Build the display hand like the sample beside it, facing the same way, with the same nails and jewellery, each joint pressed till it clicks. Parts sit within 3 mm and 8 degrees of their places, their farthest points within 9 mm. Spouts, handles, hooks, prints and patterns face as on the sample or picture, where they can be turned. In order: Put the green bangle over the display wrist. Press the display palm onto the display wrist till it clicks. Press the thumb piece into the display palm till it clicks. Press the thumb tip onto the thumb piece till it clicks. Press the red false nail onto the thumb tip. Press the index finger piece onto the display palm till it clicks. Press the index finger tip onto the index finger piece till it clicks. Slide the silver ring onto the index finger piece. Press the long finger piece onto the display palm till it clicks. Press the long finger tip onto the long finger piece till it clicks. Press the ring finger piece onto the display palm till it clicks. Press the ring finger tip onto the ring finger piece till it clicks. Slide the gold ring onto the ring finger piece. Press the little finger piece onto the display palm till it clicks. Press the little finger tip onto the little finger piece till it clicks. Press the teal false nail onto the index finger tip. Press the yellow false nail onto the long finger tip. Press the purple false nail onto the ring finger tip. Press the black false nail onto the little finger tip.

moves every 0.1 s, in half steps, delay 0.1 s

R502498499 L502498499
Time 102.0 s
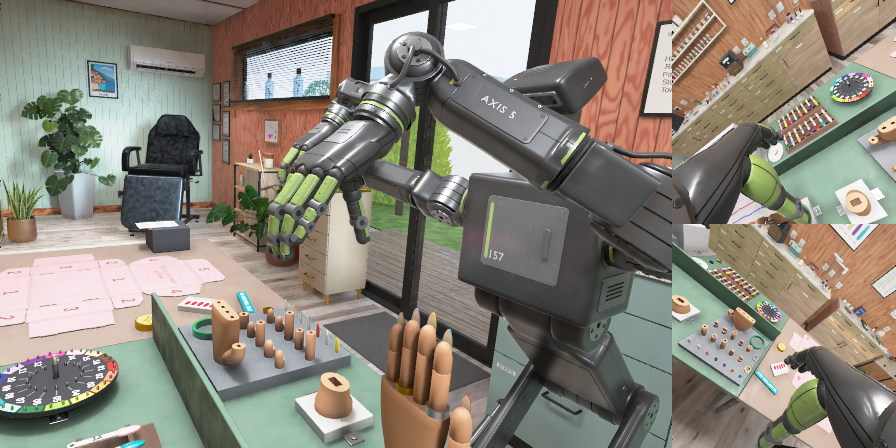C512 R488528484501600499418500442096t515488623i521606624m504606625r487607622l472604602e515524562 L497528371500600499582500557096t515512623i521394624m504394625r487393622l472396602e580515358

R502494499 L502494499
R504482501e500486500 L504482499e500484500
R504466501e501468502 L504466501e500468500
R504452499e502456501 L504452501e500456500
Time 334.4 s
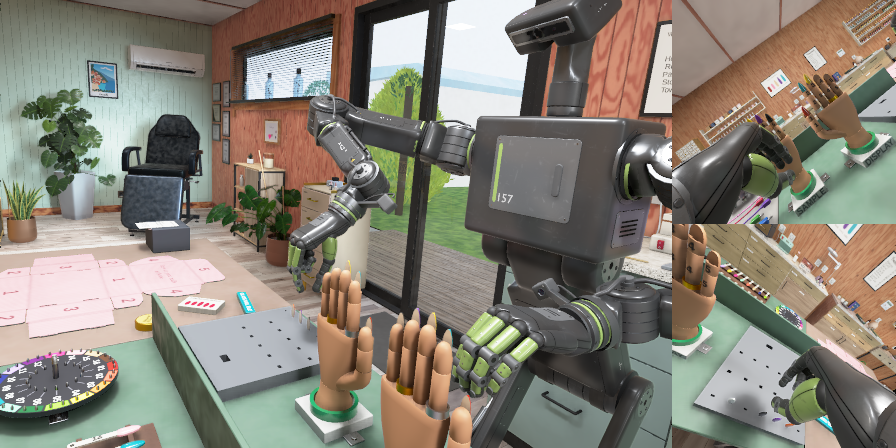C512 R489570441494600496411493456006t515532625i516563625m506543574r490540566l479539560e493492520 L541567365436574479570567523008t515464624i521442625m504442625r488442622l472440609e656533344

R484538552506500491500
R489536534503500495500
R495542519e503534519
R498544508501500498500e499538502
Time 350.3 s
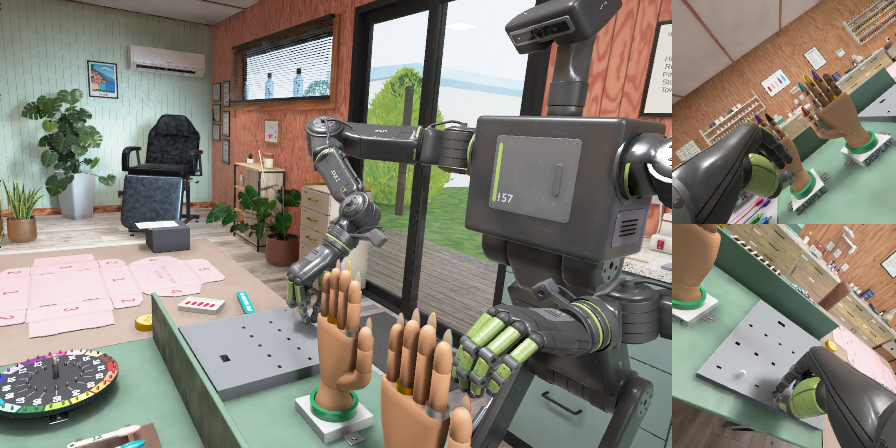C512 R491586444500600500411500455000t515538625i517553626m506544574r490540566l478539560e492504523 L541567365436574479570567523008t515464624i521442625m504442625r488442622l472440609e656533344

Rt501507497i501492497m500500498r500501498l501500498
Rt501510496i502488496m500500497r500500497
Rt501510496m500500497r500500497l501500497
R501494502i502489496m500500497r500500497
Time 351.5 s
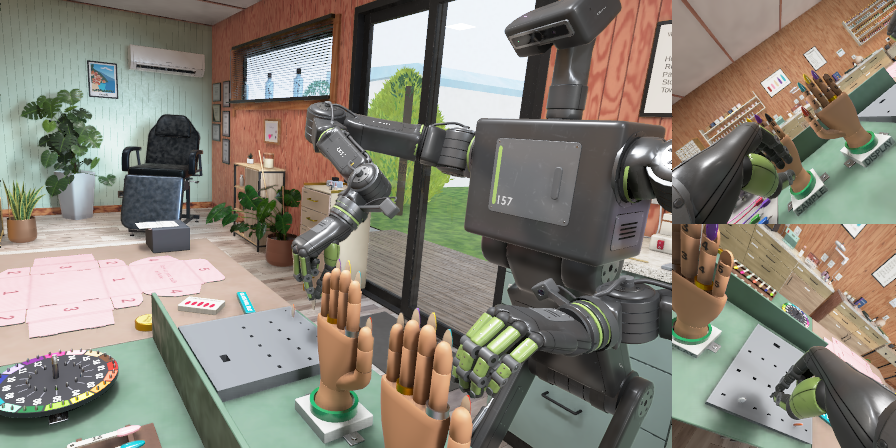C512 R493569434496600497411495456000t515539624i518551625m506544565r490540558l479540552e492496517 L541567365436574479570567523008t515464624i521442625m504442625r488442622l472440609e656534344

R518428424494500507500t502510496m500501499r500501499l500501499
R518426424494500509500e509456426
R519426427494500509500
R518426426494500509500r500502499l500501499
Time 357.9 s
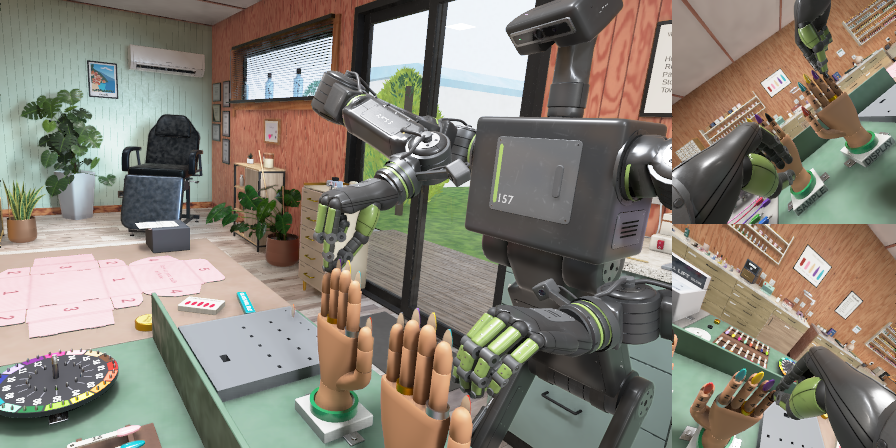C512 R500544394471593480414465463000t516540624i517551625m506545563r490543556l478542551e499483478 L542567365436574479570567523008t515464624i521442625m504442625r488442622l472440609e656533344

R499504504497502505500t503520492i504478489
R499510504
R499518504499500502500
R499522504
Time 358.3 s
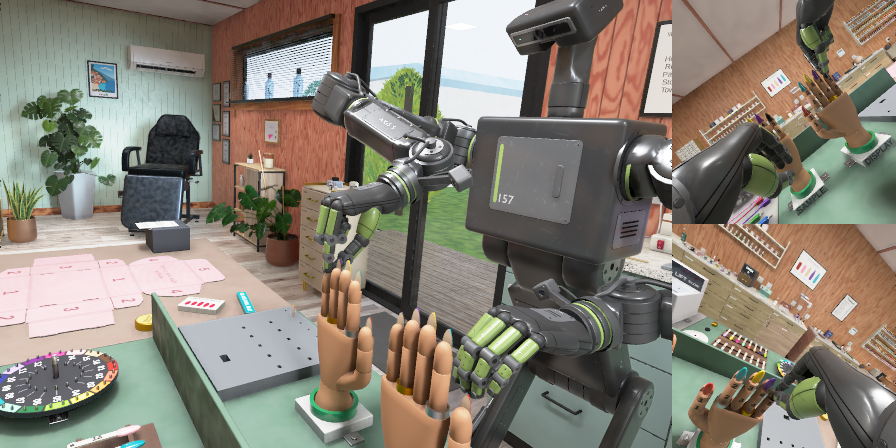C512 R500544394468592478415462465000t515540624i517551625m506545563r490543556l478542551e499484477 L542567365436574479570567523008t515464624i521442625m504442625r488442622l472440609e656533344

R499522504
R497522503
Rt502519492
hold
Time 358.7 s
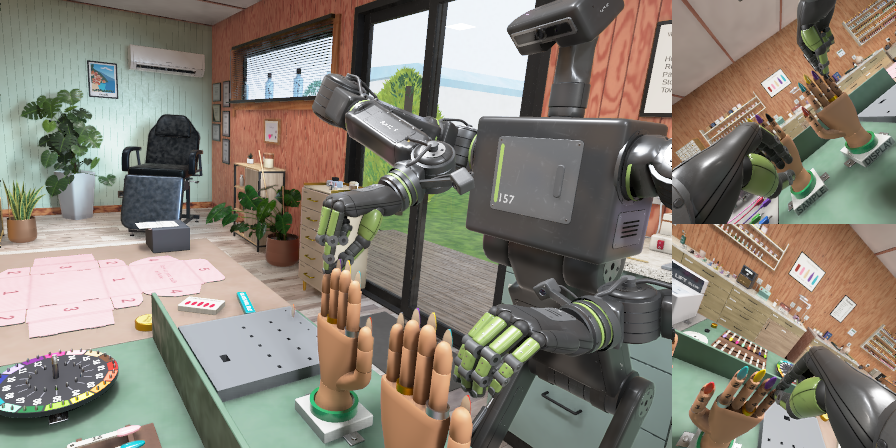C512 R500545395467591477415460465000t515542623i517552626m506545563r490543556l478542551e499485477 L542566365436574479570567523008t515464624i521442625m504442625r488442622l472440609e655533344

hold
R499510504t501510496i502488495
R501500502t501500500i500499500
R500498500t500498500i500502500
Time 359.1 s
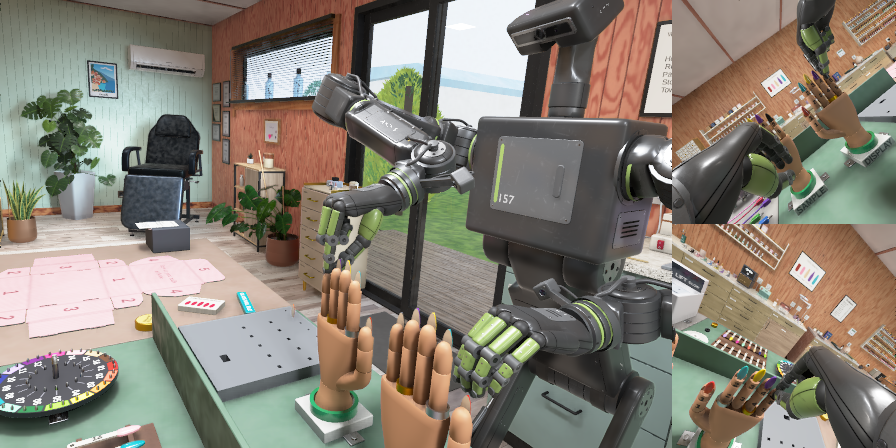C512 R500545395467592478415461465000t515541623i517553626m506545563r490543556l478542551e499485477 L542567365436574479570567523008t515464624i521442625m504442625r488442622l472440609e655533344

Rt500496500i500503499
Rt500493500i499509499m500499503r500499502l500499501
Rt500491501m500499505r500497503l500500503
Rt500494501i499505500m500500503r500499505l500499504
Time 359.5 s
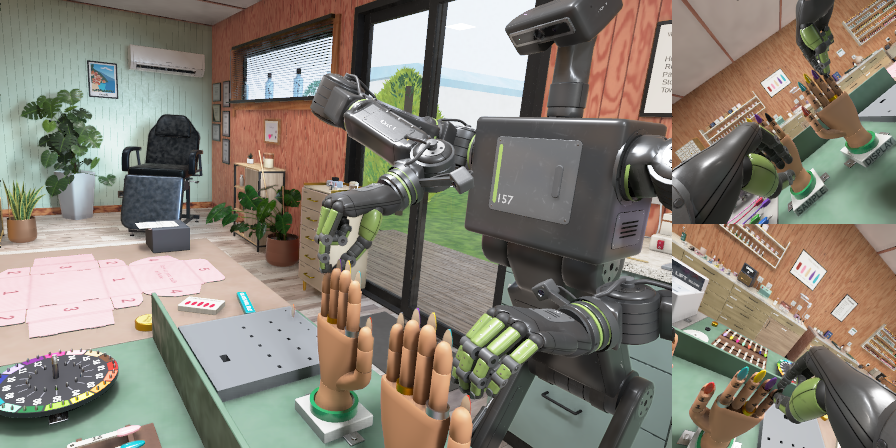C512 R500545394468592478415462465001t515535623i516559625m506544565r490542557l478541552e499485477 L541567365436574479570567523008t515464624i521442625m504442625r488442622l472440609e655533344

Rt500499501m500500506r500499503l501497504
R501496504t500494500i499506500m500500505r500500502l501498505 Lt500507500i500494500m500494500r500493500l500493500
R501486504t500482500i499518500m500500505r500500502e504488501 Lt500519500i500482500m500484500r500482500l500483500
R501474504t500474500i499526500r500500502l500500502e505480505 Lt500518500i500482500
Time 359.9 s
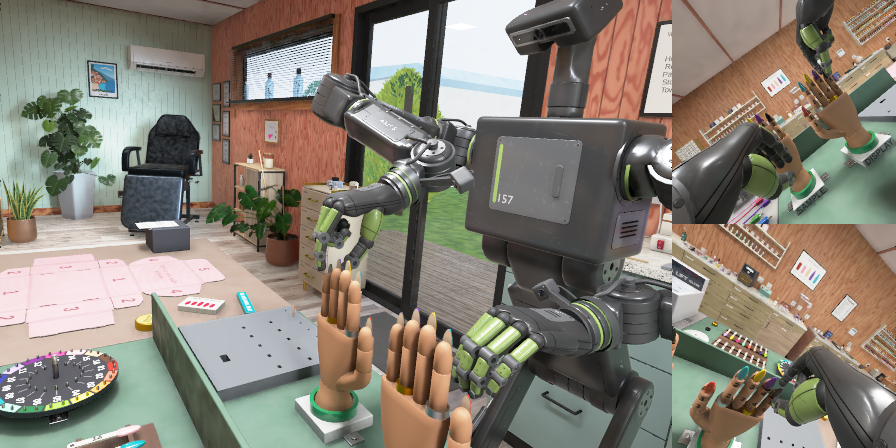C512 R500544395468592478415462465011t515529624i515566625m507544572r490541561l479539557e499484477 L541567365436574479570567523015t515468624i521438625m504438625r487437622l472435609e656533344

R507458506t500479500i500520500m500500502r500500502l500500502e506474510 Li500488500m500488500r500488500l501488500
R510446511500498500500r500500502e504472516 Lt500505500m500494500
R508450519500496500500r500500502e502472525
R501462527501492498500r500500502 L501498504l500499500
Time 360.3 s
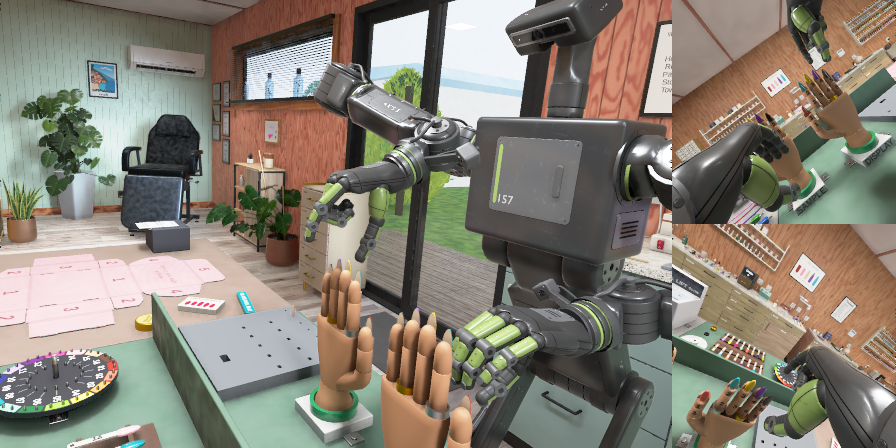C512 R502534396468592478415462464047t515504624i515589625m507544574r490541564l478539560e500478480 L542566364436574479570567523046t515484624i521423625m504423625r487422622l473420609e656533344

R493480535503486497500 L506496508
R487494540505484495500r500499501 L513490512
R481504547506480493500 L519488515
R480506553506476493500 L523488516
